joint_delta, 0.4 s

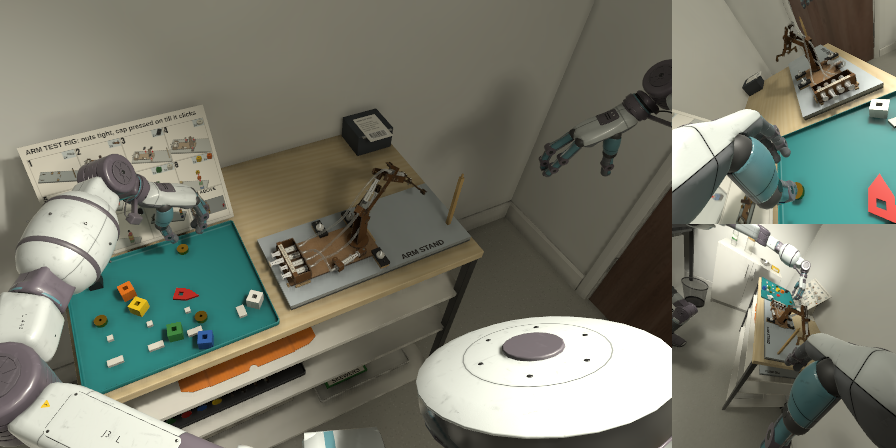R joints -23 127 52 65 149 -82 -83, 805 -449 222, 0 1 -100, 9 100 1, 119, tips 21 -14 152, 30 130 154, 6 130 155. L joints 127 69 -90 80 118 -66 -51, 790 490 85, 0 0 -100, -56 83 0, 40, tips 21 -28 153, 33 -88 154, 9 -88 154. Torso joints 293. Base. Camera -36 240 1015, 66 -9 -75, -10 -99 4

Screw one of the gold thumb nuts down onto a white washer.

R500500500499500500500500t500500500i500500500m500500500 L489500507478504498478501t500500500i500500500m500500500 B500500500
